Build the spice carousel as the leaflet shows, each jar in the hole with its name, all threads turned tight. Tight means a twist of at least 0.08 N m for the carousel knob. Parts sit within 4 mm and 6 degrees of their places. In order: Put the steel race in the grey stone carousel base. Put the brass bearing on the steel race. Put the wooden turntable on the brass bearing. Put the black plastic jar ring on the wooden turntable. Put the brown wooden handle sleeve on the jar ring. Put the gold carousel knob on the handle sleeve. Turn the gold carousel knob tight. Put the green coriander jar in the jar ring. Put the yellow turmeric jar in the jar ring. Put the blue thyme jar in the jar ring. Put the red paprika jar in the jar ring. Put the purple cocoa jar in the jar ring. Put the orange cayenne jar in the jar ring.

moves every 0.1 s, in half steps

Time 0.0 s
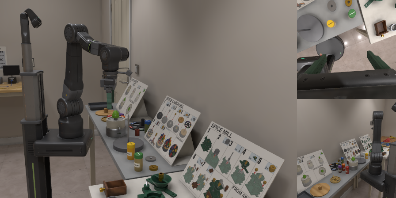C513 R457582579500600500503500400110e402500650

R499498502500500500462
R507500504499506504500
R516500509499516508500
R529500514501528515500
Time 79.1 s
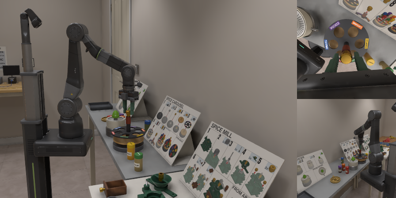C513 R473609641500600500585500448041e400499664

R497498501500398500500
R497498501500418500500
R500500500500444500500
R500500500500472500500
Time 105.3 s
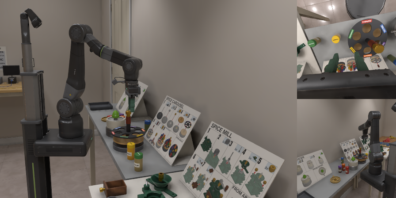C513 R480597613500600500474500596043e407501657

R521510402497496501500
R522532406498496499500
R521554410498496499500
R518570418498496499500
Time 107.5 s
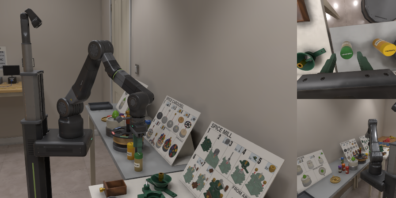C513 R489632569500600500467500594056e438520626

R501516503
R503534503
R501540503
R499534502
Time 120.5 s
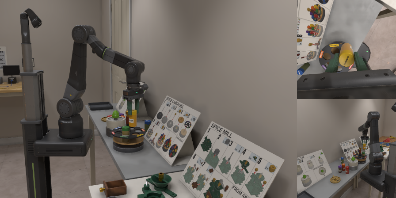C513 R482600615500600500435500424040e410501656

R508482553500500500500
R508504561
R507518563
R507522557
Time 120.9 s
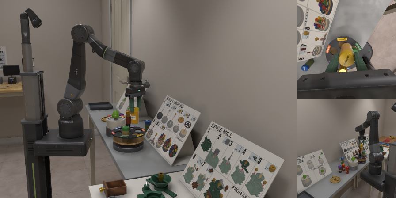C513 R484602628500600500435500424040e408500660

R506518540
R501510521
R499504508
hold
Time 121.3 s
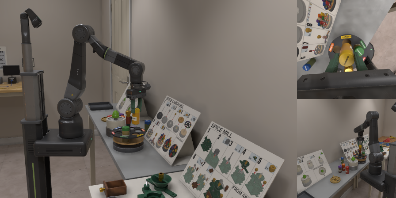C513 R485604632500600500435500424040e409501661

hold
hold
R498520499
R499546497500502500500
R499558497
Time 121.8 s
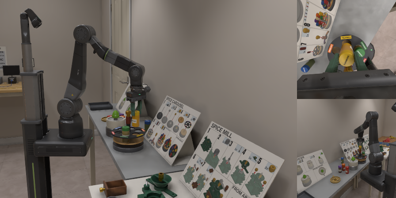C513 R485609632500600500434500425040e412501660

R498556499
R498546499
R500536500
R497538501
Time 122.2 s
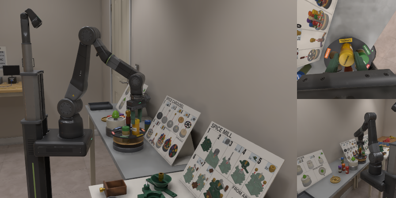C513 R485619631500600500434500425040e418503659

R497542501
R497534501
R498522499
R498510499
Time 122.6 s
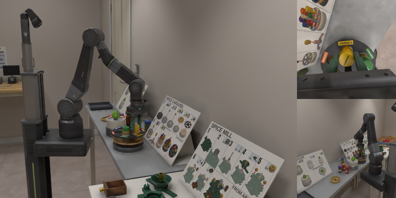C513 R485628631500600500434500425040e424505658

hold
hold
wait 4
R500500500498500499510
hold
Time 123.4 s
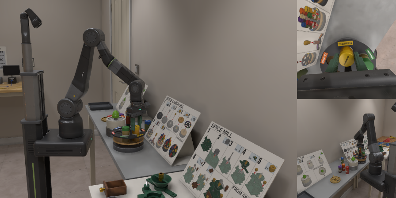C513 R485628631500600500434500425040e424505658

R497500501500500500500
hold
hold
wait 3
R499482502
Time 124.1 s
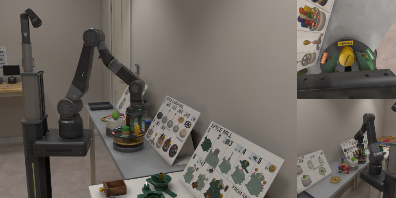C513 R485629631500600500434500425050e424505658

R500466506
R503462528499500497500
R510466554497500495500
R515472578496500494500
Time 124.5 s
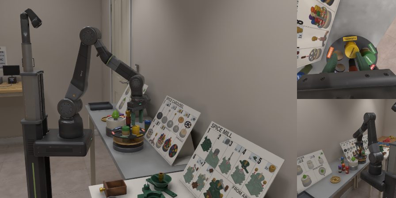C513 R486622635501600499434500425050e418503662

R519478597494500494506
R521484605494498494500
R521488605496498494500
R521496605496500492500
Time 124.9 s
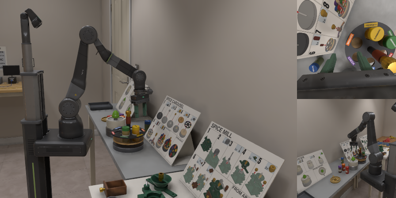C513 R490618657506600494435499424056e415502669

R521506605496500492500
R521520604496500492500
R521532599496500492500
R520542595496498494500
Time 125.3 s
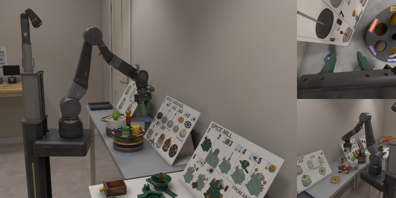C513 R496621683512599489434500424056e419504679

R518548588496498494500
R515544570497500495500
R509534551499500496500
R505522531
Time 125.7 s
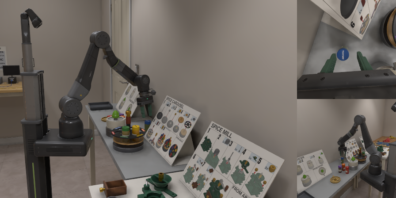C513 R499630698515598486435499424056e427509689

R503512518501500498500
R500506506
hold
hold
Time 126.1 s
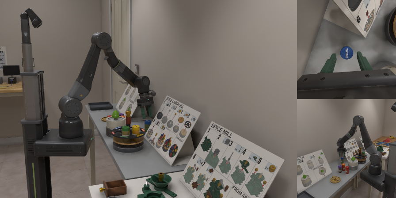C513 R500633701516598486435500424056e428510691

R499498497
hold
hold
R499498497
hold
R499498497
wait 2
R498516499
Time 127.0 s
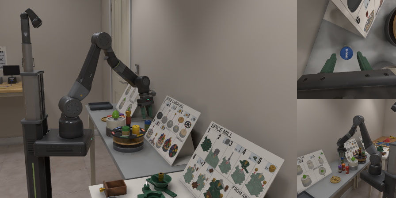C513 R500632701516598486435500424056e428510691

R498532499
R498538499
R499534497
R499524497
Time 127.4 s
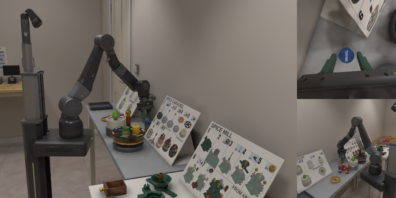C513 R500640701516598486435500424056e433513693

R498514499
R496506499
hold
hold
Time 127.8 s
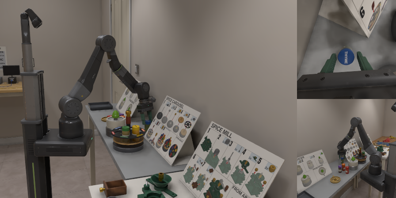C513 R500642701516598486435500424056e434514694

R500498500500500500460
R500498500500500500460
R499498497500500500460
hold
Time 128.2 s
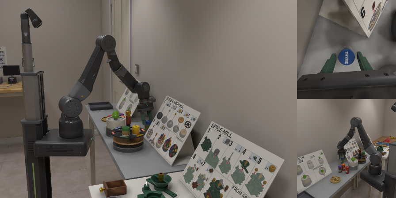C513 R500642701516598486435500424050e434514694

R496498499500500500460
R498500499500500500490
R498500499501500498490
R499500497501500498490
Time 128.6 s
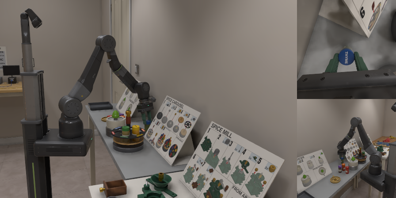C513 R500642701516598486435500424040e434514694

hold
hold
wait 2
R497478497
R494454494
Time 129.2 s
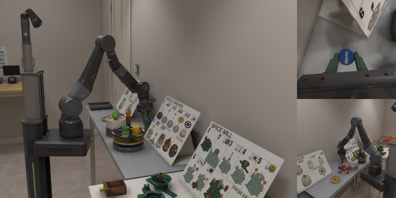C513 R500642701516598486435500424040e433513693

R487434483
R478422470
R469412459499500502500
R463408450
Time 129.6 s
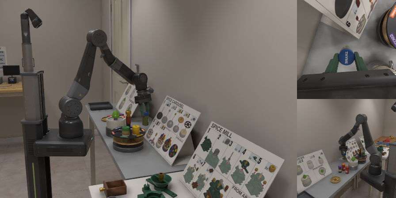C513 R496627697516598487435500424040e420506685

R457412444
R453420438
R449436431
R446454426
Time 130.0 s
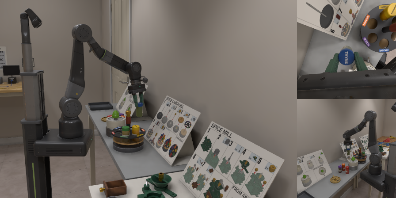C513 R485607682516598487435500424040e401499673

R441474422
R438492417
R437500415
R438500417
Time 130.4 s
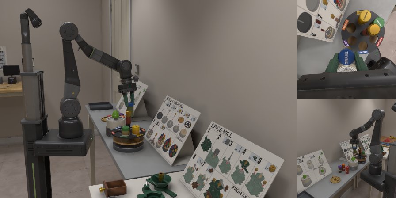C513 R472604664516598487435500424040e385498665

R447498430
R458498447
R476500465
R487502481
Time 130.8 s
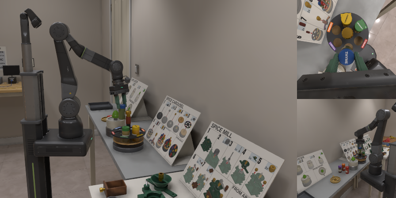C513 R463604652516598487435500424040e375498664

R496500492
hold
R500498500
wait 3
R502500501
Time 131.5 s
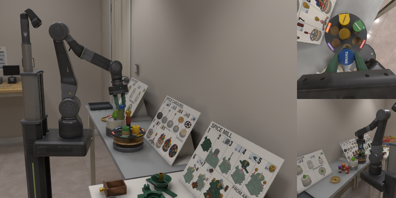C513 R462604651516598486435500424040e375498664

hold
hold
R499500502
hold
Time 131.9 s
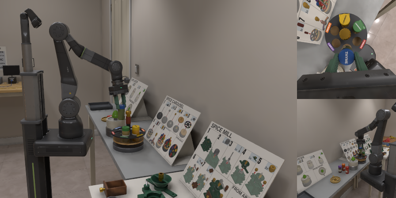C513 R462604651516598486435500424040e375498664

hold
R500522500
R500546500
R501558498500502500500
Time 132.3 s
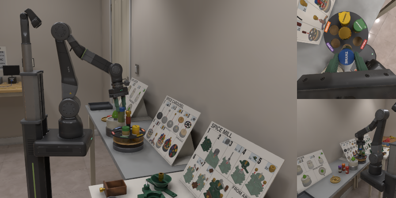C513 R462609651516598486435500424040e379498664

R501558498
R498548499
R497536501
R497538501
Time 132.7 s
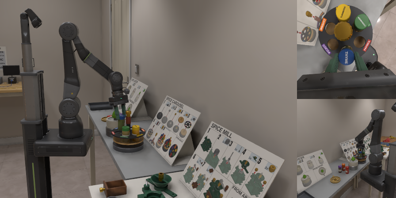C513 R462620651516598486434500425040e389498666

R498544499
R500536500
R500522500503500499500
R498510499
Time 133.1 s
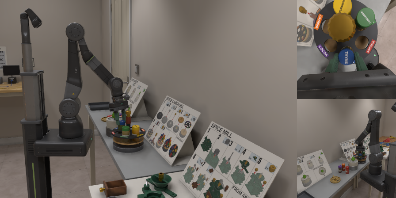C513 R462628651516598487434500425040e397498667

R498502499500500500500
hold
hold
R500500500500500500510
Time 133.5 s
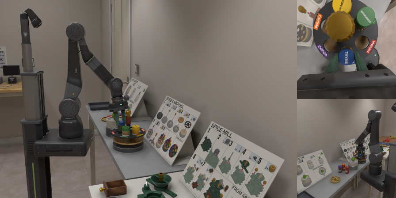C513 R462628651516598487434500425040e397498667

R500500500500500500509
hold
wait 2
R498500499
hold
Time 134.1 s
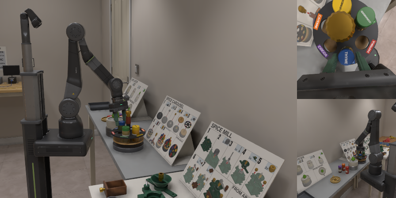C513 R462629651516598487434500425049e397498667

hold
hold
R500478500
R499454502
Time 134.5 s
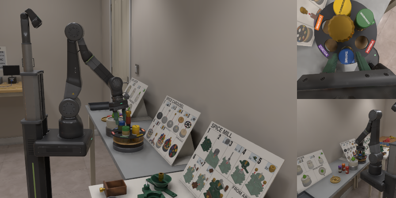C513 R462625651516598487434500424049e395498667

R497444503
R497444510
R491452527499498502500
R482464549499494502507
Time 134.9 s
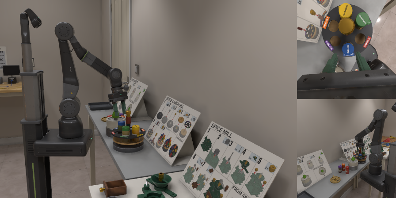C513 R461614655516598487435500424049e382498665

R472476575500492500500
R464482593500490500500
R461488601500488500500
R462494603502488501500
